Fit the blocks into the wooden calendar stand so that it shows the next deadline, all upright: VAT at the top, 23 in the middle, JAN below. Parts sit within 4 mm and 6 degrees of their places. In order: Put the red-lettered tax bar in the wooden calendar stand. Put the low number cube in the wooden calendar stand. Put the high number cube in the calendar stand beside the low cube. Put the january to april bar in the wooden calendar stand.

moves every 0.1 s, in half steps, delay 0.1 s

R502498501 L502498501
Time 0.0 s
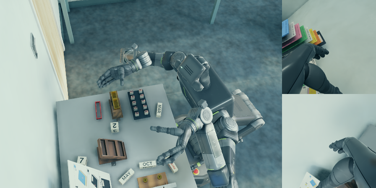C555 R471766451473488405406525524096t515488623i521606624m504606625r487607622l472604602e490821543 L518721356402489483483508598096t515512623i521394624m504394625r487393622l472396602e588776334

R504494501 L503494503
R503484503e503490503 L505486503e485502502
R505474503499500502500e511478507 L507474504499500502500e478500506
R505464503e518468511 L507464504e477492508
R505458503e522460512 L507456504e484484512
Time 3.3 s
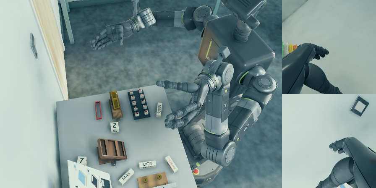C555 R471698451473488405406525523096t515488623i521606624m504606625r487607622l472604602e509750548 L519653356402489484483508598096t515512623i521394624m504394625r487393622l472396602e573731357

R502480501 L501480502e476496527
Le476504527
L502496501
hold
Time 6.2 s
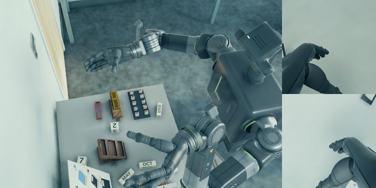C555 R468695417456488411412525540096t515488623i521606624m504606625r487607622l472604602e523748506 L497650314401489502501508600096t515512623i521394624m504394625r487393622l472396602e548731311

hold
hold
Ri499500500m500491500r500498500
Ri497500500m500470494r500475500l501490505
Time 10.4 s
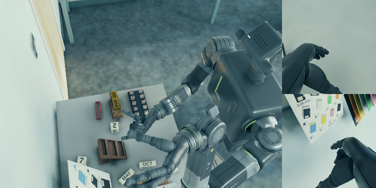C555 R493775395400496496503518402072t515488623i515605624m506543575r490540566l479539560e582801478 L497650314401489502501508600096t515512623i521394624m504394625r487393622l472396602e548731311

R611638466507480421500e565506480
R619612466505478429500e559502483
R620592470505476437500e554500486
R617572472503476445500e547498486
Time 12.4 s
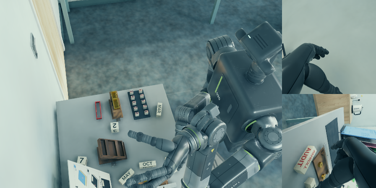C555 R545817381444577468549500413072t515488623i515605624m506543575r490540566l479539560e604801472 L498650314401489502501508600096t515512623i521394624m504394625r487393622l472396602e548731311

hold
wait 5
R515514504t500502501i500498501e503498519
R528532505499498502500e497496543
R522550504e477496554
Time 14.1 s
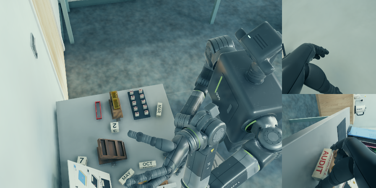C555 R546832380444576468550500413069t515490624i515603624m506543575r490540566l479539560e594801482 L498650314401489502501508600096t515512623i521394624m504394625r487393622l472396602e548731311

hold
Rt500504501i500497501
Rt500510501i500492501
Rt500513501i500488501
Rt500510500i500489500
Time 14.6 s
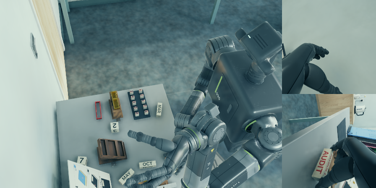C555 R546832380444576468550500414058t515497624i515595626m506543575r490540566l479539560e594801482 L498650314401489502501508600096t515512623i521394624m504394625r487393622l472396602e548731311

Rt500502501i500501500
Rt501498500i500497501m500500499r500500499l500501499
Rt500501501i500491502m500500497r500500497l501500497
Rt500509501i500486501l501500497
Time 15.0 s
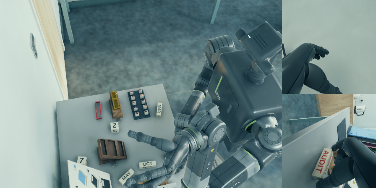C555 R546832380444576468550500414056t515497626i515592626m506543574r490540565l479539559e594801482 L498650314401489502501508600096t515512623i521394624m504394625r487393622l472396602e548731311

Rm500500497r500500497l501500497
Ri501491500m500500497r500500497l501500497
Rm500500497r500500497
Rm500500497r500500497l500500498
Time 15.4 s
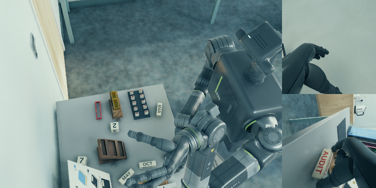C555 R546832380444576468550500414053t515499625i515591626m506544570r490540561l480539556e594801482 L498650314401489502501508600096t515512623i521394624m504394625r487393622l472396602e548731311

Rt500510501i500490501m500500497r500500497l500500498
hold
R501488502t500514501i500485500m500500497r500501498l500501498
R503470505t501515501i501484500m500500497
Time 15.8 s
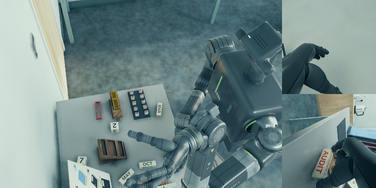C555 R546831380444576468550500414053t515500626i515591626m506544566r491540558l479539553e594801482 L498650314401489502501508600096t515512623i521394624m504394625r487393622l472396602e548731311

R499450510502506499500t500515501m500500497
R490440520507516496500m500501498r499501499l500501499e501502490
R478444527510528494500e488502491
R465458530510536494500e474502497
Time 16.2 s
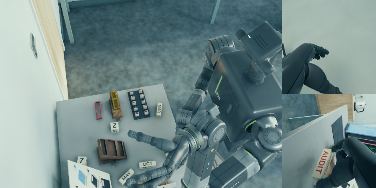C555 R544821383443578476542502409053t515500625i515590626m506544563r490541557l478541552e594801481 L498649314401489502501508600096t515512623i521394624m504394625r487393622l472396602e548731311

R460476533509540496500r500501499l500501499e471502498
R458486532509540498500e483502495
R458492534507540498500e485502494
R458494532504542499500e492502492
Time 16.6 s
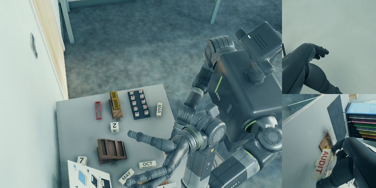C555 R536818390441581496517507402053t515500625i515590626m506545563r490542556l478542551e590801481 L498650314401489502501508600096t515512623i521394624m504394625r487393622l472396602e548731311

R458496534504542499500e486500496
R458496532502542501500e489500495
R458498534501542502500e483498502
R458500534499542504500e495502497
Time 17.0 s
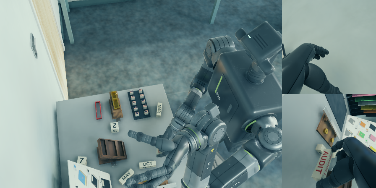C555 R528818397443581513489508401053t515500625i515590626m506545563r490542556l478542551e587801480 L498650314401489502501508600096t515512623i521394624m504394625r487393622l472396602e548731311

R457500536498542506500e495500497
R460502535498540508500e494500498
R460504535497540510500e499500498
R460510535495538511500e503502497
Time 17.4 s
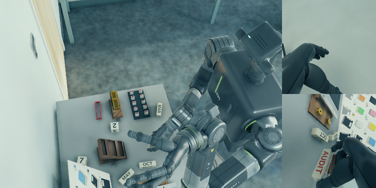C555 R520818404445578528462506408053t515500625i515590626m506545563r490542556l478542551e586801480 L498650314401489502501508600096t515512623i521394624m504394625r487393622l472396602e548731311

R463520531494536509500e499500504
R468534527494530509500e497498510
R476542520496522507500e502498507
R488544513498512506500
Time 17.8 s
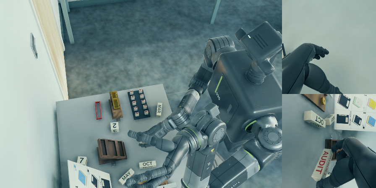C555 R513824409447577536443500418053t515500625i515590626m506545563r490542556l478542551e586801480 L498650314401489502501508600096t515512623i521394624m504394625r487393622l472396602e548731311

R497536505t501515501r500501500
R499528502
R502520501
R501514502
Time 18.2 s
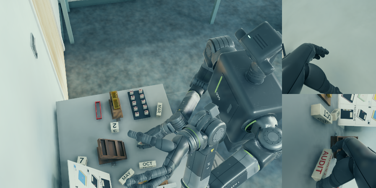C555 R512830410447576537441499419053t515500625i515590626m506545563r490543556l478542551e588801481 L498650314401489502501508600096t515512623i521394624m504394625r487393622l472396602e548731311

R501510502
hold
hold
hold
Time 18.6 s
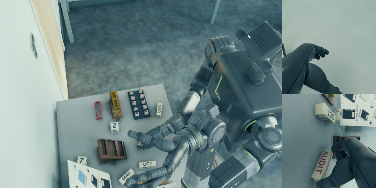C555 R513832410447576537441499419053t515499625i515591626m506545563r490543556l478542551e588801481 L498650314401489502501508600096t515512623i521394624m504394625r487393622l472396602e548731311

Rt501508501i500492501
Rt500499500i500499500
Ri500501500
Rt500498500i500501500
Rt500499500i500502500
Rt500498500i500502500
Rt500494499i500508499m500499504r500500503l500499503
Rt500494499i500509499m500500506r500499504
Rm500500506r500498507l501498506
Rm500500506
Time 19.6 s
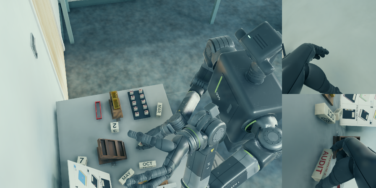C555 R513832410447576537442499419067t515491624i515602625m506544568r490542559l478541554e588801481 L498650314401489502501508600096t515512623i521394624m504394625r487393622l472396602e548731311

Ri500501500m500499505r500501503l500500503
Rr500500502l500500502
Rm500500502r500500502l500500502
Rr500499502
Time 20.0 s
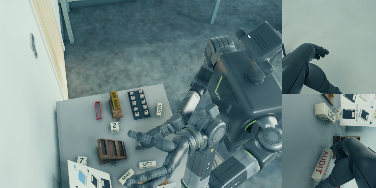C555 R513832410447576537442499419068t515490624i515602625m506543574r490541565l478539559e588801481 L498650314401489502501508600096t515512623i521394624m504394625r487393622l472396602e548731311

R502490499
R510474494
R515454490497500495500
R518442488491500487500e489502489
R510448494485500479500e473500499
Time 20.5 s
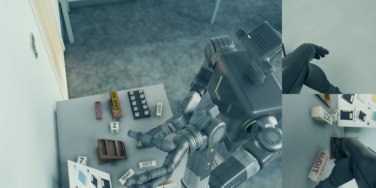C555 R515826409448578536442499419068t515490624i515602625m506544574r490541566l478539559e588801479 L498650314401489502501508600096t515512623i521394624m504394625r487393622l472396602e548731311

R499468502481500472500e469498508
R489484509478500467500e470496511
R487490511474500466500e474496512
R487492511474502466500e474496512
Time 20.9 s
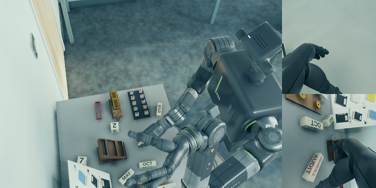C555 R515821408464590525442499419068t515490624i515602625m506544574r490541566l478539559e582801481 L498650314401489502501508600096t515512623i521394624m504394625r487393622l472396602e548731311

R489494509474502466500e471492517
R489494509474500466500e463488523
R489494511476500467500
R486494513476500467500
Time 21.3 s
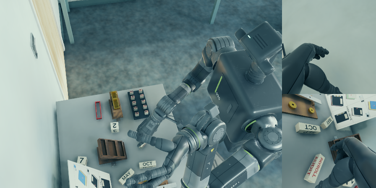C555 R513820410486599509441499419068t515490624i515602625m506544574r490541566l478539559e576799485 L498650314401489502501508600096t515512623i521394624m504394625r487393622l472396602e548731311

R487494511474500464500
R487496511474500466500
R489496509476500467500
R489498511476500467500
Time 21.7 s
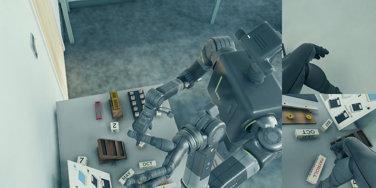C555 R512820411509599492441499420068t515490624i515602625m506544574r490541566l478539559e572798487 L497650314401489502501508600096t515512623i521394624m504394625r487393622l472396602e548731311

R489496511476500467500
R487498511474500466500
R489498509474500466500
R489498509474500464500
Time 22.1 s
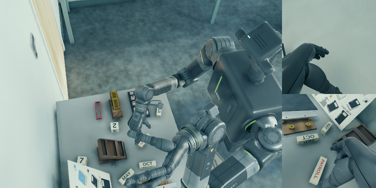C555 R510819412531592476440499420068t515490624i515602625m506544574r490541566l478539559e568797487 L497650314401489502501508600096t515512623i521394624m504394625r487393622l472396602e548731311

R489498509476500467500
R489498509476500467500
R492500508479500471500
R492498508482500474500
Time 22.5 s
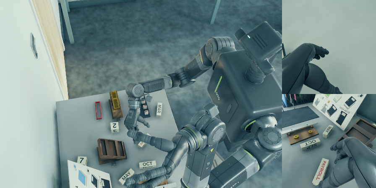C555 R508819413550578462440500420068t515490624i515602625m506544574r490541566l478539559e565796485 L497650314401489502501508600096t515512623i521394624m504394625r487393622l472396602e548731311

R497500505485500479500
R497498505488500484500
R499498504491500487500
R499498504496500493500
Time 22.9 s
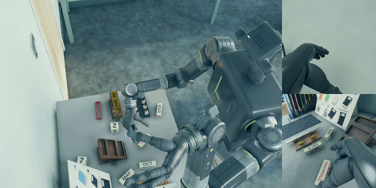C555 R507818414560566455440500420068t515490624i515602625m506544574r490541566l478539559e563796484 L497650314401489502501508600096t515512623i521394624m504394625r487393622l472396602e548731311

hold
hold
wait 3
R504498499
hold
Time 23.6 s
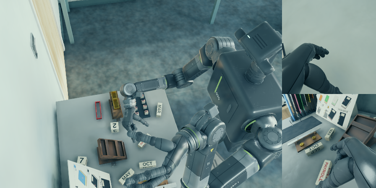C555 R507818414562564454440500420068t515490624i515602625m506544574r490541566l478539559e563796484 L497650314401489502501508600096t515512623i521394624m504394625r487393622l472396602e548731311

hold
hold
R507518498498502499500
R514538495
R516552494500502500500
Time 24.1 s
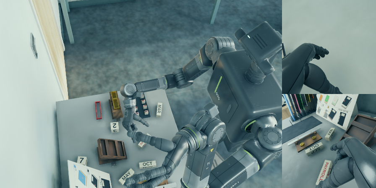C555 R508820414562564454440500420068t515490624i515602625m506544574r490541566l478539559e564796483 L497650314401489502501508600096t515512623i521394624m504394625r487393622l472396602e548731311

R514546493
R512540495
R509530496
R505522497
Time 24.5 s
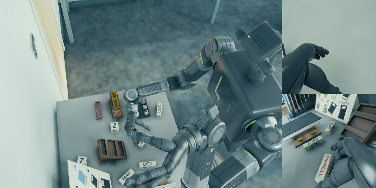C555 R510829413561564453439500420068t515490624i515602625m506544574r490541566l478539559e566797482 L497650314401489502501508600096t515512623i521394624m504394625r487393622l472396602e548731311

R505516497
R502510499
hold
R502498501
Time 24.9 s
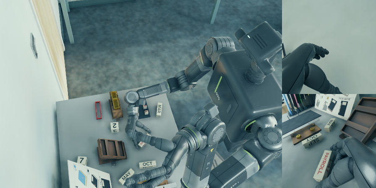C555 R511833412561564454439500420068t515490624i515602625m506544574r490541566l478539559e567798481 L497650314401489502501508600096t515512623i521394624m504394625r487393622l472396602e548731311

hold
hold
Rt500508501i500494501
Rt500513501i500489501
Rt500513500i500490500
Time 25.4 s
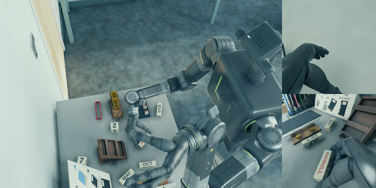C555 R511833412561564454439500420061t515495625i515598626m506544574r490541566l478539559e567798481 L497650314401489502501508600096t515512623i521394624m504394625r487393622l472396602e548731311

Rt500509500
Rt500500501i500503500
Rt500504501i500497502m500500498r500500498l501500499
Rt500508501i500490503m500500497r500500497l501500497
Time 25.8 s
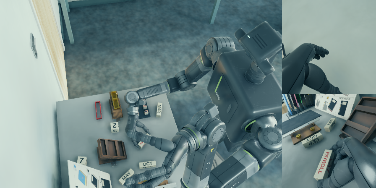C555 R511833412561564454439500420054t515501625i515596626m506544574r490541565l478539559e567798481 L497650314401489502501508600096t515512623i521394624m504394625r487393622l472396602e548731311

Rt500510501i500491502m500500497
Rt500510500i500491501m500500497r500500497
Rm500500497r500500497l500500498
Rm500500497l500500498
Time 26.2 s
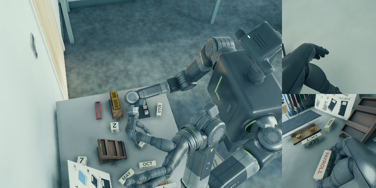C555 R511833412561564453439500420051t515502625i515593627m506544570r490541562l479540556e567798481 L497650314401489502501508600096t515512623i521394624m504394625r487393622l472396602e548731311

Rt501510500i501492500m500500497r500500497l500501498
hold
R502494501t501513501i501488501m500500497r500501497l500501498
R499478502t500515500i500485501m500500497l500501498
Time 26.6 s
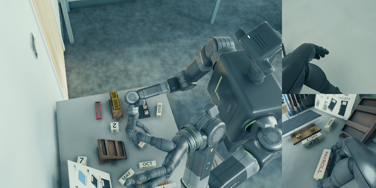C555 R511833412561564454439500420051t515503625i515594626m506544567r491540559l479540554e567798481 L497650314401489502501508600096t515512623i521394624m504394625r487393622l472396602e548731311

R497460503499500502500e499500502
R489444501503498511500t501517500i501483501m500501498r499501499l500501498e493498502
R486442496504494522500r499501499
R482452491508490531500
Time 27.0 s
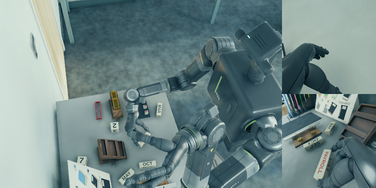C555 R510825412559567455440498420051t515503625i515594626m506544563r490542557l478542551e566797482 L497650314401489502501508600096t515512623i521394624m504394625r487393622l472396602e548731311

R480468488509488536500
R479476486508486538500
R479478486508488539500
R483480487508488538500
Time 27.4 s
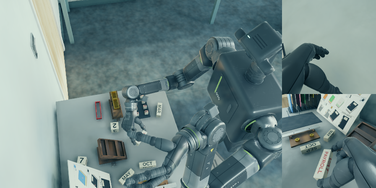C555 R505820410544582463448490415051t515503625i515594626m506545563r490542556l478542551e562796483 L497650314401489502501508600096t515512623i521394624m504394625r487393622l472396602e548731311

R483478487510488538500
R483478487510488538500
R481478487510488540500
R481480487508488539500
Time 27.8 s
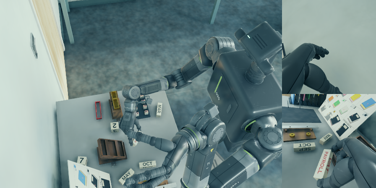C555 R501817408527592471457484411051t515503625i515594626m506545563r490542556l478542551e560795483 L497650314401489502501508600096t515512623i521394624m504394625r487393622l472396602e548731311

R480480488508488538500
R483482487508488538500
R485482488508488538500
R485482488508488539500
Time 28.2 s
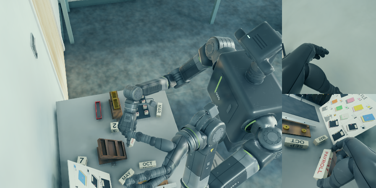C555 R495813405501598479471480406051t515503625i515594626m506545563r490542556l478542551e557794483 L497650314401489502501508600096t515512623i521394624m504394625r487393622l472396602e548731311

R482482489510488540500
R482482489510488538500
R482482489510488538500
R482482489508488538500e499498498
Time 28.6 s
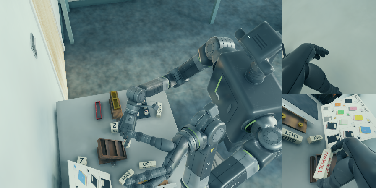C555 R491810403478596485484481403051t515503625i515594626m506545563r490542556l478542551e556793484 L497650314401489502501508600096t515512623i521394624m504394625r487393622l472396602e548731311

R482484489508488539500
R483484487508488539500
R482486489510488540500
R482484489510488538500
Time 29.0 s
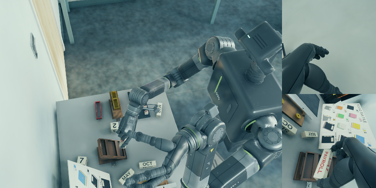C555 R486807401454588487497484401051t515503625i515594626m506545563r490542556l478542551e556793484 L497650314401489502501508600096t515512623i521394624m504394625r487393622l472396602e548731311

R482484489508488538500
R480484488508488538500
R480486490508488538500
R480486490510488538500
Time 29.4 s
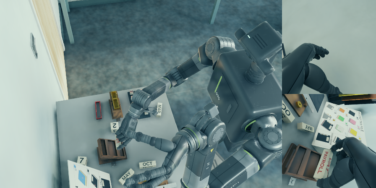C555 R481804398434575488508492401051t515503625i516594626m506545563r490542556l478542551e554792485 L497650314401489502501508600096t515512623i521394624m504394625r487393622l472396602e548731311

R482486491508488538500
R484488491507488535500
R483492493506490531500
R483500493506492524500
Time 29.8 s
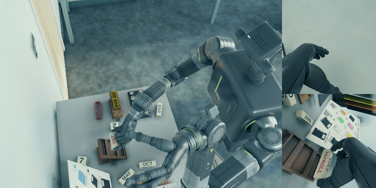C555 R477801396419557486517500401051t515503625i516594626m506545563r490542556l478542551e554791486 L497650314401489502501508600096t515512623i521394624m504394625r487393622l472396602e548731311

R481508495505496518500
R483516495503496511500
R484518498
R490512499
